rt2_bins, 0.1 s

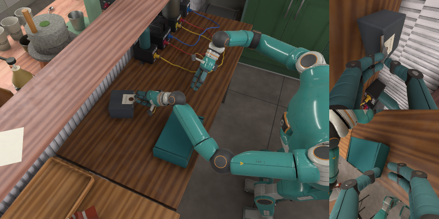R 558 -98 943, 29 60 -74, 24 -80 -55, 14, tips 0 -16 146, 12 15 146, -12 15 146. L 809 -9 896, 83 -26 -49, 53 12 84, 0, tips 0 9 145, 12 -9 147, -12 -8 147. Base. Camera 500 705 1808, 15 -59 -79, -97 -25 0

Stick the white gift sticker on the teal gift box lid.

0 128 128 128 128 128 128 225 128 128 128 128 128 128 128 128 128 125 128 138 128 129 128 255 128 128 128 128 128 128 128 128 128 128 128 128
